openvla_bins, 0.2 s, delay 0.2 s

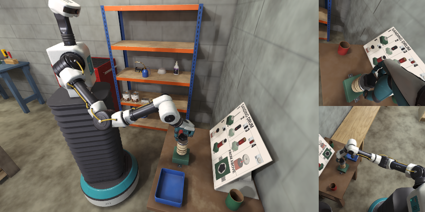R 123 160 766, 0 84 54, 90 -23 37, 36, tips 16 12 124, 15 83 125, 6 43 69, -10 40 59, -22 41 54. Base. Camera 717, -1 -84 -54

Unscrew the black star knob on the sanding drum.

128 128 128 129 199 174 95 128 128 128 128 128 128 128 128 128 128 128 129 128 128 129 128 128 128
